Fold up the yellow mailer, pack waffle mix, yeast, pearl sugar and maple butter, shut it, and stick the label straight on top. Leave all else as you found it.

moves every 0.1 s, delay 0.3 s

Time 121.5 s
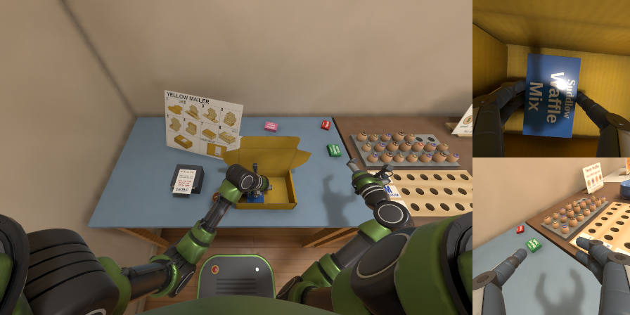C556 R624639334555541572577509436075t500453646i512546647m488545646e546657235 L522682331500597524600500500070t500543645i512456647m488456647e455656253

R544507566477510523500i500502500 L493431499511503493500t500504500i500497500m500497500
R546506570474512526500t500497500 L484424499519505488500t500507500i500494500m500494500
R546505570473513528500 L467428501524505487500m500495499
R545503570472513528500 L451437504526503488500t500504500
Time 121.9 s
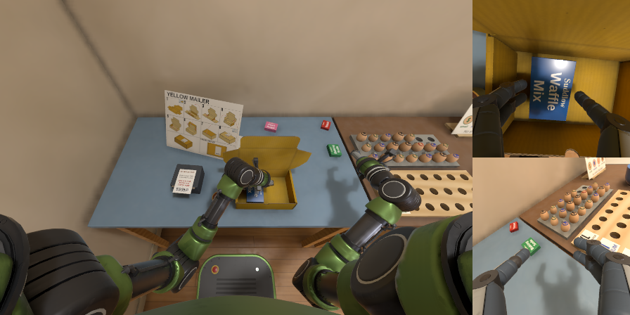C556 R634643350551561560571510430070t500456646i512543646m488543647e566657253 L522667332503596528600497499076t500546645i512454647m488453647e457656256

R543503567474512526500 L438455507524500492500
R541504563477511523500 L431471509520497495500
R537505556481509519500 L426484511518495498500
R533505550485507515500 L421491512517492499500
